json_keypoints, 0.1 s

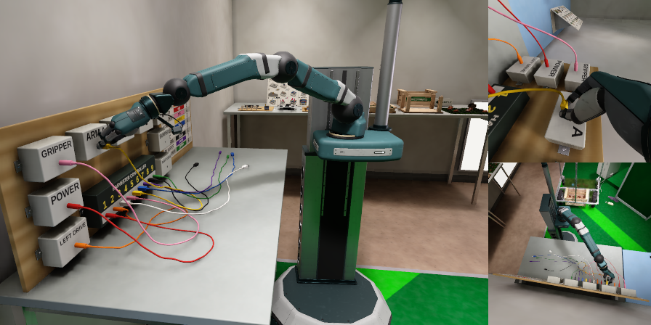R 505 -730 271, -11 -78 -62, 96 -24 13, 3, tips 14 34 125, 15 59 127, 7 45 63. Base. Camera 1332 -315 491, -95 -6 -31, -5 100 -1
{"arm": {"points": [518.7, -636.5, 345.4, 494.3, -727.3, 269.9, 516.5, -732.8, 272.9], "thumb": [13.9, 34.0, 124.5], "index": [15.5, 58.9, 126.5], "middle": [6.6, 45.1, 63.0]}, "base": [0.0, 0.0, 0.000]}

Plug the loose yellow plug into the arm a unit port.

{"arm": {"points": [514.0, -643.3, 344.8, 490.6, -734.2, 269.3, 509.9, -739.0, 271.9], "thumb": [18.0, 51.0, 119.5], "index": [18.7, 40.1, 119.9], "middle": [6.6, 45.3, 63.1]}}
